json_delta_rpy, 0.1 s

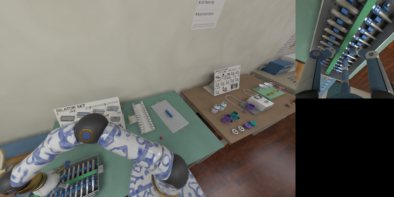R 227 527 87, 4 0 -100, -100 -1 -4, 29, tips 0 -25 147, 18 12 145, -18 12 145. Base. Camera 17 123 769, 67 -25 -70, -34 -94 0

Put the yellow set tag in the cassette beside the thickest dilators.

{"arm": {"grip": 0.24, "index": {"index_x": 1.5, "index_y": 0.5, "index_z": 0.4}}}
